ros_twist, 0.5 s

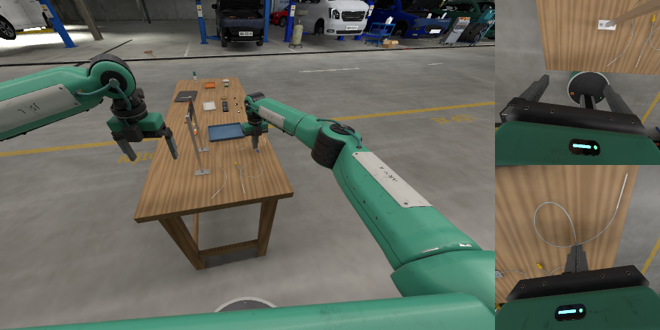R 783 -80 43, -7 -2 -100, 26 -97 0, 0. L 519 246 224, 0 0 -100, 0 -100 0, 110. Camera 139 -3 536, 72 -4 -69, -6 -100 0

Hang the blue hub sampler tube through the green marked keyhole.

right_twist: {linear: {x: 0.002, y: 0.000, z: 0.070}, angular: {x: 0.00, y: 0.00, z: 0.00}}
right_gripper: {position: 0.000}
left_twist: {linear: {x: 0.000, y: 0.000, z: 0.000}, angular: {x: 0.00, y: 0.00, z: 0.00}}
left_gripper: {position: 0.110}
